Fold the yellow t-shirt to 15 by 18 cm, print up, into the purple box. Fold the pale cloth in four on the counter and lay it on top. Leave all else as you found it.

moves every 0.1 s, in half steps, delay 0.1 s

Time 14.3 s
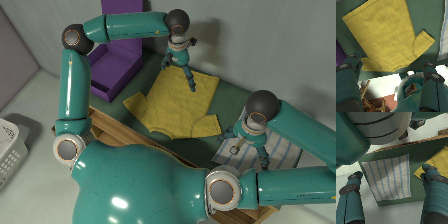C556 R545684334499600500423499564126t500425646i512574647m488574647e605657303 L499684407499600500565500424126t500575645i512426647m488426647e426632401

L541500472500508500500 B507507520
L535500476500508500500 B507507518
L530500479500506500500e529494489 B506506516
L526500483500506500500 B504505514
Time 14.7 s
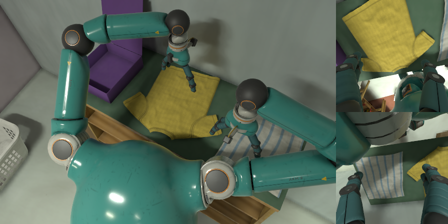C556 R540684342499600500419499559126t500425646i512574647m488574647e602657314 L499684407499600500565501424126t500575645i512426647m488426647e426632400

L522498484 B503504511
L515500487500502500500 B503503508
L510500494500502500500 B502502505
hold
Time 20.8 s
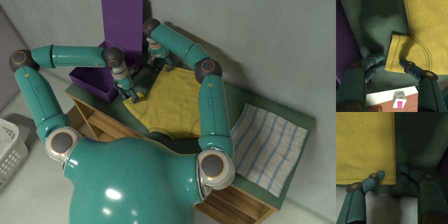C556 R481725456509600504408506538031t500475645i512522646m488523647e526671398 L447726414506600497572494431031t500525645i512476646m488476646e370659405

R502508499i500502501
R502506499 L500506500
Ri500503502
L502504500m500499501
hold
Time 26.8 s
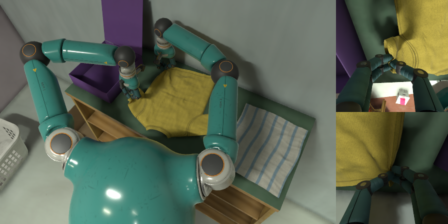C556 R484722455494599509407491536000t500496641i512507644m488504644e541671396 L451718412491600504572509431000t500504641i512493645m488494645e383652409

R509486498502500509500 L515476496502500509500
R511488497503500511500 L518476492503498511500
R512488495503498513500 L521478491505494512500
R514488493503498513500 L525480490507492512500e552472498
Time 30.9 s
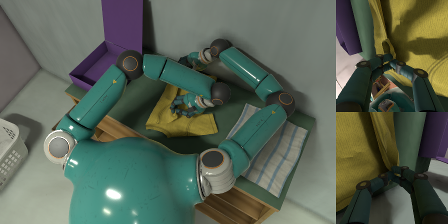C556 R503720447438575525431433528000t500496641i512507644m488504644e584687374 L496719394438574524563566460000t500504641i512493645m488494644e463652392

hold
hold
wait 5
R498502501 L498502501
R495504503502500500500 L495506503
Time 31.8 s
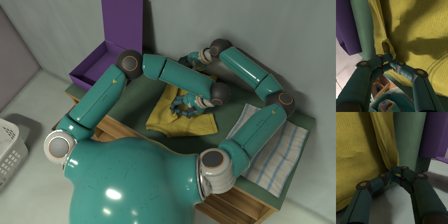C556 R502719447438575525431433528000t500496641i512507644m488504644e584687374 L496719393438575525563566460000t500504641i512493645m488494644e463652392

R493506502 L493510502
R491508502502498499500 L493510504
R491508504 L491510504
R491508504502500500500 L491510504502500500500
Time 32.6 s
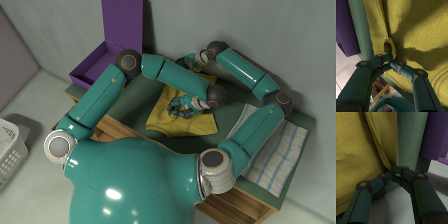C556 R499722448438574526431433527000t500496641i512507644m488504644e583689375 L493723395438574525563566460000t500504641i512493645m488494644e462653394

hold
R498498501 L498498501i500518490m500518491
R495496503t500513493i500488495m500489495 L495496503t500487493i500512494m500512494
R493494502t500499500i500499499m500501499 L495494503t500501500i500501499m500501499
R495494503t500489504i500507502m500509502 L495494503t500511504i500493502m500492502
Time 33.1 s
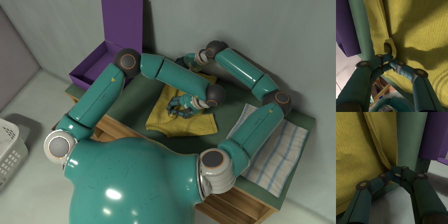C556 R498721448438574526431433527000t500496642i512507645m488504644e582688376 L492722395438574525563566460000t500504642i512493645m488494645e461652395

R495494503t500484504i500512502m500515502 L495494503t500516504i500488501m500487502
R495494503t500487503i500509502m500512502 L495494503t500514504i500491501m500490502
R493494502t500490501i500510501m500510501 L495494503t500511502i500490501m500491501
R496494501t500496500i500504500m500504500 L495494503t500504500i500496500m500496500
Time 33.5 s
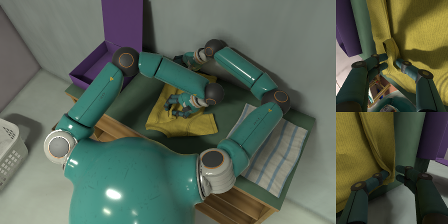C556 R497720449438574526431433527020t500481645i512517647m488518646e581688377 L491721396438574525563566460020t500520646i512482646m488482647e460651395

R498492500t500495500i500506500m500505500 L498494501t500504500i500495500m500495500e497488495
R502490500m500504500 L502490500e499490494
R507486498t500497500i500504500 L507486498t500503500i500496500m500496500
R509482496t500498500m500502500 L509482496
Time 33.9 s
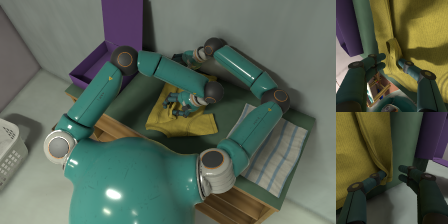C556 R497719449438574526431433527029t500476646i512523647m488523647e581687377 L491719396438574525563566460028t500523646i512478646m488478647e459650395

R514476493 L514476495
R514476493e508482492 L516476494
R509482496 L511484497
hold
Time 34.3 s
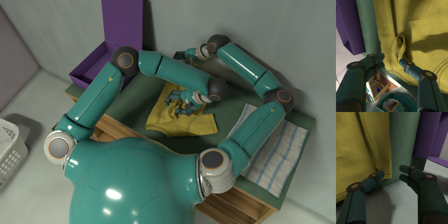C556 R500713448438574526431433527032t500475646i512524647m488524647e583684375 L494714395438574525563566460032t500525646i512476647m488476647e461648392

hold
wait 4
R507498496501500496500 L505496495499498496500
R514494493500500492500 L512492493499496494500
R521490491498500489500 L519488490500494490500
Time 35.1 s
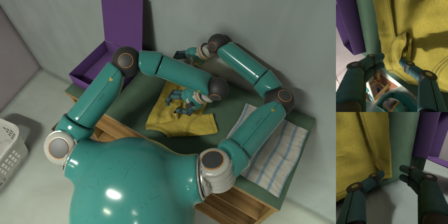C556 R501713447439575526430434526032t500475646i512524647m488524647e583683375 L495714395439575524565565460032t500525646i512476647m488476647e461648392

R524490487497500489500 L523486489501492488500
R526490486495502486500 L528484488499490485500
R528490484495502486500 L528486486500490484500
R531490483496500485500 L530488485500490482500
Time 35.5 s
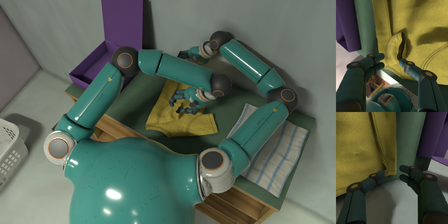C556 R506711445446580525425440528032t500475646i512524646m488524647e584680374 L500711393444580521572560464032t500525646i512476647m488476647e461647391

R533492483494500482500 L532488485500488482500
R535492484494500482500 L534490486501488480500
R535496484494502482500 L534494486499488479500
R533496483495502480500 L535494484499486477500
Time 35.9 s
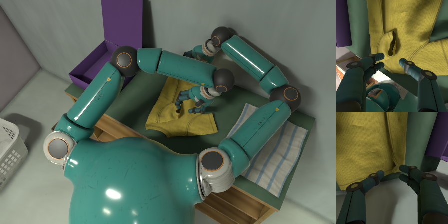C556 R513710441456587522418451530032t500475646i512524646m488524647e585677372 L507709389454587518582549471032t500525646i512476647m488476647e461646390

R533498483495500480500e499476496 L535498484499486477500
R533500483495500480500 L534500486499486479500
R531502483495502480500 L534504488496486481500
R528508484494502482500 L533508490496486483500
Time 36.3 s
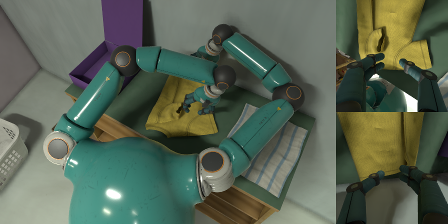C556 R521710437471594518412466533032t500475646i512524646m488524647e585672370 L515709385468594512592534481032t500525646i512476647m488476647e461645389

R528510486494500482500 L531512489496486483500
R528514486494500484500 L529516489496488483500e500502502
R526514488496502485500 L527518490498488483500
R523516489497502485500 L525520492497488485500
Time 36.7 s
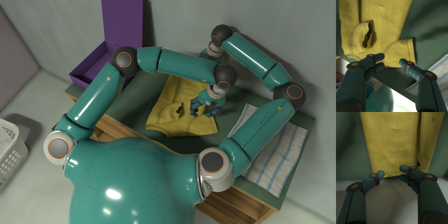C556 R528712434483597514409479535032t500475646i512524646m488524647e586671370 L522711383480598507597521489032t500525646i512476647m488476647e462646390

R519516488497502485500 L523522491497490487500
R516516492497500487500 L522520493497490487500
R514514493497500489500 L520518495497492487500
R512514495496500491500 L515516497498494489500
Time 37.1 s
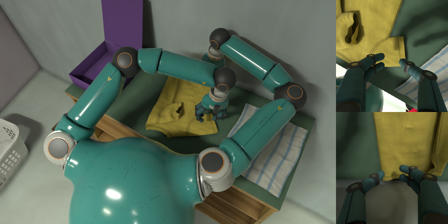C556 R532715432492599513408488536032t500475646i512524646m488524647e586671370 L527715381488599504599512496032t500525646i512476647m488476647e462647391

R510512494498500493500 L511514497498494493500
L507508498499496496500
R502502499
hold
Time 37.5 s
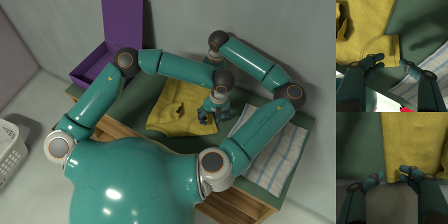C556 R534718431497599511407493536032t500475646i512524646m488524647e586671370 L530718381493600502600507500032t500525646i512476647m488476647e461649392

hold
L500502500
R500508500498502500500 L500508500
R500516500 L500516500
R501520502498500500500 L500520500
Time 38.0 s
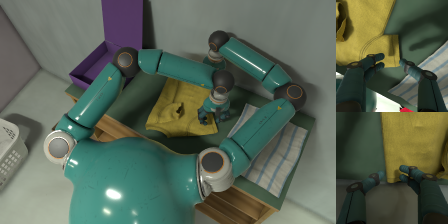C556 R534718431497599511407493537032t500475646i512524646m488524647e586671370 L530719381494600503600506500032t500525646i512476647m488476647e462649392

R501520502 L502522500
R500520500498500501500 L502520500
R500520500 L502520500
R500520500 L500520500
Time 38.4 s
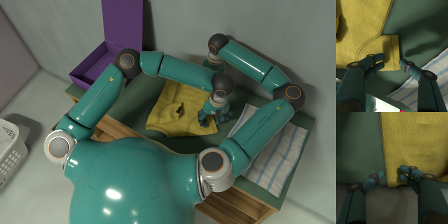C556 R534723431497600509407493537032t500475646i512524646m488524647e586674370 L530724381493600503600507500032t500525646i512476647m488476647e462651393

R500518500 L500520500
R500514500 L500514500
hold
R500510500498500501500 Lt500502500
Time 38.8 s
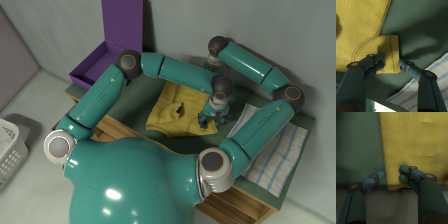C556 R534725431497599510407494537032t500475645i512524646m488524647e586674370 L530726381494600503600506500031t500524645i512476647m488476647e463652393

R500508500 L500508500m500501500
R500506500 L500506500t500502501
Lt500502501
Rt500499501i500499500 L500504500t500503501
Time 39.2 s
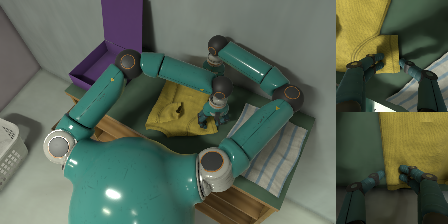C556 R534725431497600509407494537032t500475645i512524646m488524647e586674371 L530726381494600502600506500031t500524645i512476647m488476647e463652393

Lt500503501
hold
R500506500t500499501 Lt500503502
hold
L500506500t500504502
R500506500
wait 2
R498506500t500502500i500498500m500498500 L498506500t500497499i500502499m500503499
Rt500509497i500493498m500493498 Lt500489497i500508498m500509498
R496506501t500517494i500488496m500488496 L496506499t500479492i500515495m500516495
R493504502t500525489i500481493m500481493 L494504501t500472486i500522492m500522492
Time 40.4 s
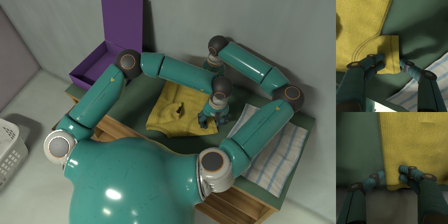C556 R534725431497600508407494537023t500480644i512520646m488520646e586675371 L530726380494600502600506500020t500518644i512480645m488481645e462652393

R495502503t500524488i500480492m500480492 L493502502t500477489i500519493m500519493
R496502501t500516493i500485495m500485495 L496502501t500489496i500511497m500511497
R496504501t500508498i500490498m500491498 L496504499t500491497i500509498m500509497
R495506503t500502501i500494499m500496500 L496506501t500493498i500508498m500508498
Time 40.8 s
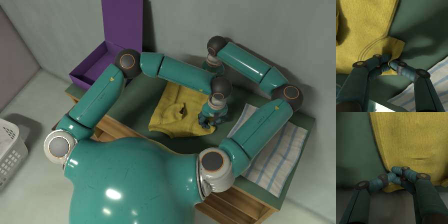C556 R533726431496600508407493537000t500500636i512506641m488504640e585675371 L529727381494600503600506500000t500504639i512491643m488491643e462652394

R497506503t500502501i500494499m500496500 L494508501t500492497i500509497m500509497
R497506503t500499503i500498501m500499501 L494506501t500493498i500508498m500507498
R497506503t500500502 L494506501t500488494i500511495m500510496
R497506503t500499502 L494506501i500512495m500511496
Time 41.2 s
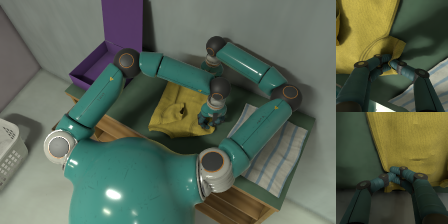C556 R532726432496600509407493537000t500500639i512503642m488504643e585675372 L528727381494600503600506500000t500505641i512491644m488493643e461652394

R495508503t500502500i500498500m500496499 Lt500483491i500516493m500515494
R495506503t500502500m500497499 L494506501t500482490m500516493
R495506503t500509496i500493497m500491496 L494506501t500481489i500517492
R495506503t500516491i500487494m500485493 L494506501m500516492
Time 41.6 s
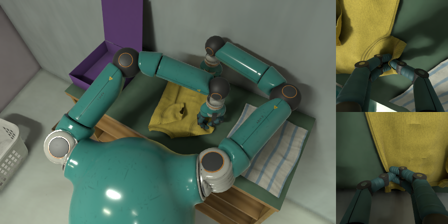C556 R531726432496600509407493537000t500500640i512502642m488504643e584675373 L527727380494600503600506500000t500504641i512492644m488493644e460651395

Rm500485492 L496506501
Rt500515491i500487494
Ri500487494m500486493
R500508502
Rt500515490m500485492
R500506500t500516490i500487494
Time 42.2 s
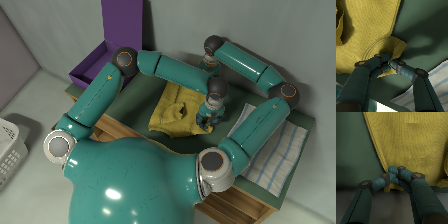C556 R530726432496600509407493537000t500502640i512500642m488501643e584675373 L527727381494600503600506500000t500504641i512492644m488493644e460651395

hold
L498508501
hold
L498506501
Ri500486493
R500508500
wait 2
R502498500
R502492499498500501500
R504486499
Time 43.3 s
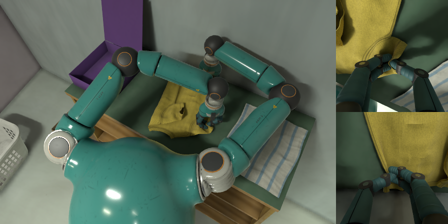C556 R530725432496600508407493537000t500502640i512500643m488501643e584675373 L527727381494600502600506500000t500504641i512492644m488493644e460651395

R504480499497500503500m500485492
R502480499
R502484500500500502500t500516489
R502490500500500502500
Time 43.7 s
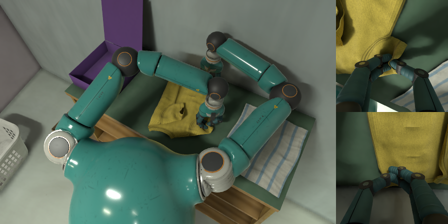C556 R531721432494600507407492537000t500502640i512500643m488501643e584674373 L527727381494600502600506500000t500504641i512492644m488493644e460651395

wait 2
L500500500
hold
Ri500486492m500486492
Rt500515489 Lm500517492
Ri500487493
Rm500487493
R502500499t500508493i500493496m500493496
R503500497t500489501i500510502m500510502 Lt500480488i500518491
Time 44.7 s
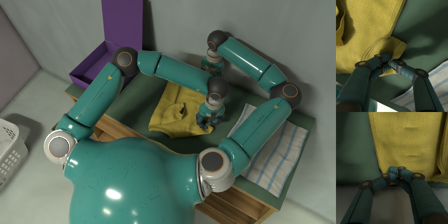C556 R531721432493600507408491537000t500502640i512501643m488501643e584674372 L527726381493600503600507500000t500504641i512492644m488493644e460651395

R505498497t500473504i500522504m500522504
R505498497500500502500t500471505i500528504m500528504
R505500497t500475504
R505500497t500488502
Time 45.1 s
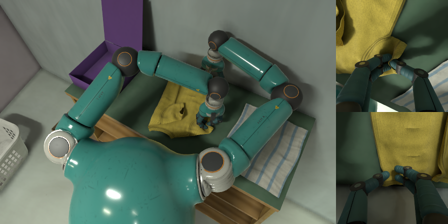C556 R532720431493600506408491537020t500481643i512518646m488518647e585674372 L527726381494600503600507500000t500504641i512492644m488493644e460651395

R505500497502500500500
R505500497t500499501i500501500m500501500
R503500497500500502500
R503500497t500501501
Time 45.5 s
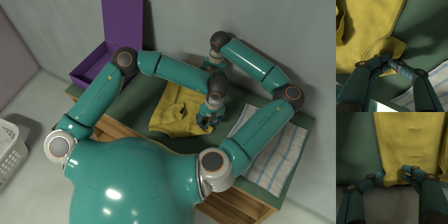C556 R533720431492599507408490537043t500469645i512529647m488529647e586674370 L527726381494600503600506500000t500504641i512492645m488493644e460651395

Rt500501500
R503500497t500501500i500499500
Rt500501500i500499499m500499499
R502500499501500502500
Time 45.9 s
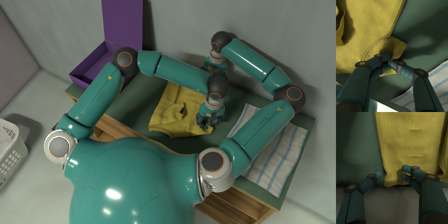C556 R534720430492599507408490537042t500470645i512529647m488529647e586674370 L527726381493600502600507500000t500504641i512492645m488493644e460651395

R502500499
R502502499
R500506498
R500510498
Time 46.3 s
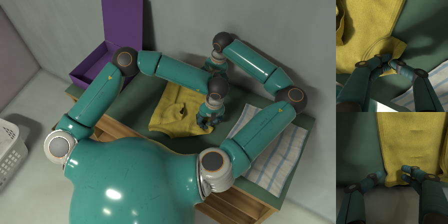C556 R534721430491599507408488537041t500471645i512528646m488528646e587674369 L527726381493600503600507500000t500504641i512492645m488493644e460651395

R500514498
R500516500
R500512500
R500506500
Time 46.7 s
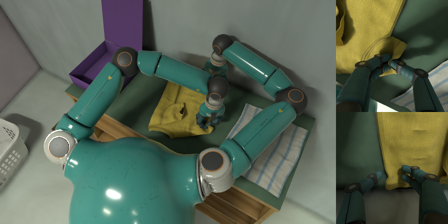C556 R534723429491599507408489537041t500471645i512528646m488528646e588675368 L527726381493600503600507500000t500504641i512492645m488493644e460651395

hold
hold
hold
R500504500
R500506500
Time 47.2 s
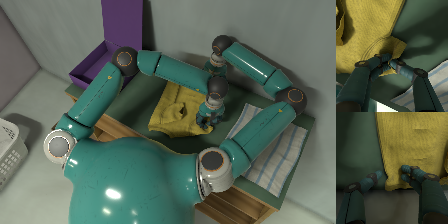C556 R534724429491599507408489537041t500471645i512528646m488528646e588675368 L527726381493600503600507500000t500504641i512492645m488493644e460651395

R500506500
R500506500
R498508501
hold
R500506500
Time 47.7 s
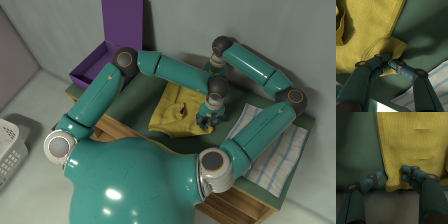C556 R534724429491599507408489537041t500470645i512528646m488528646e588676369 L527726380493600503600507500000t500504641i512492645m488493644e460651395

R500506500
hold
hold
Rt500500501
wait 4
R498508501499500498500
R498508501497500495500
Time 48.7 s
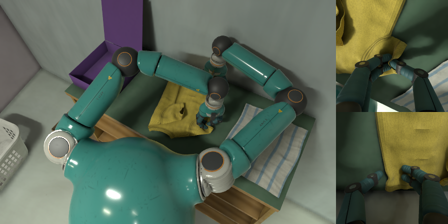C556 R534724429492599507408489537040t500471646i512528646m488528646e588676369 L527726380493600503600507500000t500504641i512492645m488493644e460651395

R498508501497500495500
R498506500499500496500t500502500
R498506501t500507498i500496499m500496499
R496506501t500514496i500491498m500490498
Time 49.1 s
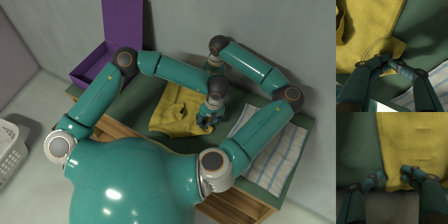C556 R534725430496600506407494537038t500472645i512528646m488528646e586675371 L527726381493600503600507500000t500504641i512492645m488493644e460651395

R495504503t500522492i500483496m500483496
R495502503t500521492i500483495m500483495
R495502503500500502500t500521491i500481494m500481494
R496504501t500510497i500489497m500489497
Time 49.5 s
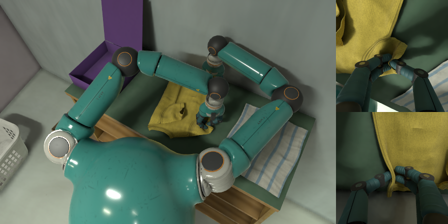C556 R533726430495600506407493537000t500496637i512510641m488509641e585676371 L527726381493600502600507500000t500504641i512492645m488493644e460651395

R498506501501500502500t500501502i500496501m500496501
R498506501501500502500t500499503i500498501m500498501
R495508503501500504500t500495504i500502502m500501502
R495508503501500504500t500491505i500505503m500505502
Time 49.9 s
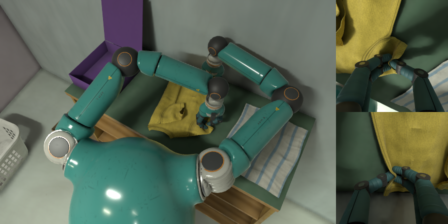C556 R532726430493600506408491537000t500495640i512508643m488508643e586676371 L527726380493600503600507500000t500504641i512492645m488493644e460651395

R496508501501498504500t500488505i500508504m500508503
R498508501501498504500t500489504i500509504m500509503
R500508500501500504500t500488504i500509504m500508503
Rt500488505i500509504
